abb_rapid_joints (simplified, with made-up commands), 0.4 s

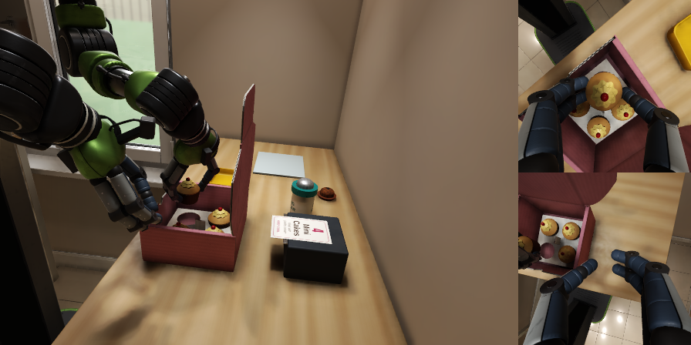R joints -1 -13 112 49 -91 62, 443 -100 163, 42 22 -88, 41 -91 -3, 20, tips 0 -19 145, 12 18 147, -12 18 147. L joints -32 5 85 -42 -101 -104, 416 97 96, -24 17 -96, 58 81 0, 44, tips 0 31 145, 12 -30 146, -12 -29 146. Torso joints 835. Base. Camera 672 -443 418, -17 89 -42, 97 22 8
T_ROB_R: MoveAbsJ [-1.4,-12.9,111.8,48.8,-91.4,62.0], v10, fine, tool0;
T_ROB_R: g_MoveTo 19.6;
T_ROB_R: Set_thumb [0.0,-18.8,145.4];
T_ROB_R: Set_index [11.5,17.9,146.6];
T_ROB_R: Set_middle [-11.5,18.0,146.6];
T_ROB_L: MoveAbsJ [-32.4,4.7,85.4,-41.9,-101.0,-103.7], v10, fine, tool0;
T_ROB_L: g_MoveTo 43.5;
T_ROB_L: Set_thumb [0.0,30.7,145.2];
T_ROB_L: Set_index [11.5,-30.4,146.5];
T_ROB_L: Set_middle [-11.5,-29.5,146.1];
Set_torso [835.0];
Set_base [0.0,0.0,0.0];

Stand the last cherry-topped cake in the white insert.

T_ROB_R: g_MoveTo 19.4;
T_ROB_R: Set_index [11.5,18.0,146.5];
T_ROB_R: Set_middle [-11.5,17.4,146.5];
T_ROB_L: MoveAbsJ [-32.5,5.8,76.9,-41.2,-95.4,-98.6], v100, fine, tool0;
T_ROB_L: g_MoveTo 29.1;
T_ROB_L: Set_thumb [0.0,28.9,144.9];
T_ROB_L: Set_index [11.5,-28.1,146.1];
T_ROB_L: Set_middle [-11.5,-28.1,145.8];
Set_base [0.1,-0.1,0.0];
